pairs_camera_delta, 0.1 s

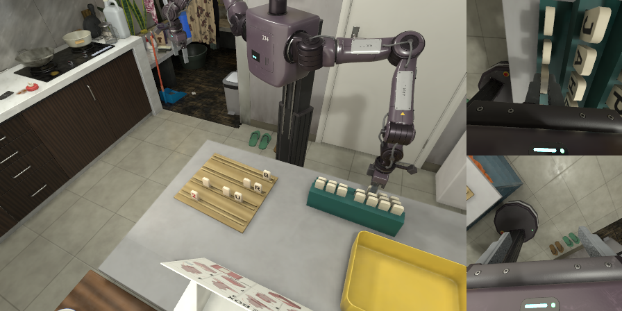R -263 -499 1344, 7 72 69, -55 -55 63, 110. L 558 133 1063, 6 72 69, -47 63 -62, 11. Base. Camera 943, -6 -72 -69

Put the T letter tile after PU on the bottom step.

R: position x=+0 y=+0 z=+0 | L: position x=+0 y=+3 z=+2 grip=-11 | base forward=+0 left=+0 turn_left=+0.0
